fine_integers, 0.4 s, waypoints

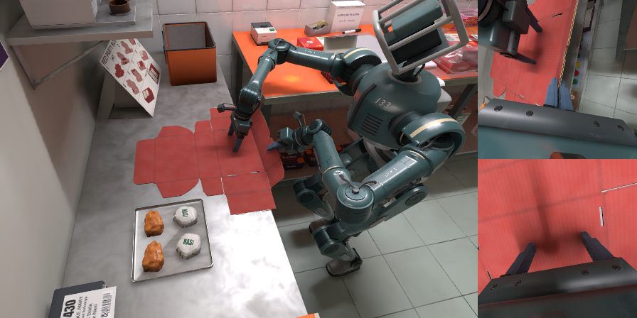R 545 -148 817, 26 0 -96, 0 -100 0, 90. L 418 -50 845, 58 -44 -69, -76 1 -65, 3. Base. Camera 726 698 1588, -17 -68 -71, -98 21 3
54550,-14816,81700,-31111,11,-4172,8973,41780,-4960,84513,-17492,20985,-11432,278,0,0,0

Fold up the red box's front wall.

53969,-15824,83719,-31050,-15,-4006,7373,42495,-5060,84248,-18133,21234,-10977,0,-3,-65,-1
